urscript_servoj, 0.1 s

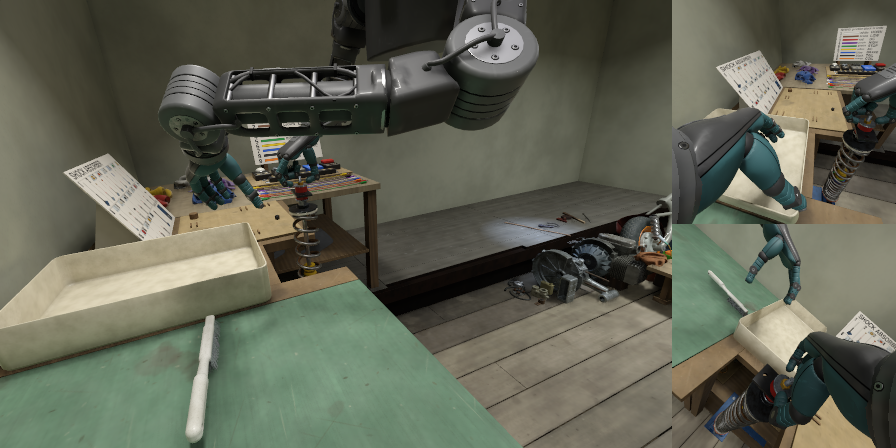R joints 8 28 -64 125 -12 -84 59, 324 -18 1002, 0 -1 -100, 99 17 0, 21, tips 17 21 106, 17 71 107, 7 43 71, -10 40 63. L joints 28 32 -35 84 84 -75 -29, 480 128 1032, -43 -25 -87, -51 86 0, 91, tips 15 6 124, 21 -99 125, 4 -100 125, -13 -99 121. Torso joints 571. Base. Camera 517 737 1182, -33 -88 -35, -93 37 -7
servoj([0.1415, 0.4811, -1.1194, 2.1838, -0.2173, -1.4624, 1.0221]) # right
rq_move(199) # right
set_thumb([0.017, 0.021, 0.106]) # right
set_index([0.017, 0.071, 0.107]) # right
set_middle([0.007, 0.043, 0.071]) # right
set_ring([-0.010, 0.040, 0.063]) # right
servoj([0.4838, 0.5642, -0.6103, 1.4723, 1.4704, -1.3151, -0.5058]) # left
rq_move(14) # left
set_thumb([0.015, 0.006, 0.124]) # left
set_index([0.021, -0.099, 0.125]) # left
set_middle([0.004, -0.100, 0.125]) # left
set_ring([-0.013, -0.099, 0.121]) # left
set_torso([0.571])
set_base([0.000, 0.000, 0.0000])

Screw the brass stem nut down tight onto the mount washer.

servoj([0.1453, 0.4884, -1.1204, 2.1863, -0.2068, -1.4516, 1.0109]) # right
rq_move(212) # right
set_thumb([0.018, 0.026, 0.106]) # right
set_index([0.017, 0.067, 0.107]) # right
set_middle([0.007, 0.043, 0.074]) # right
set_ring([-0.010, 0.040, 0.065]) # right
set_index([0.021, -0.100, 0.125]) # left
set_ring([-0.013, -0.099, 0.122]) # left
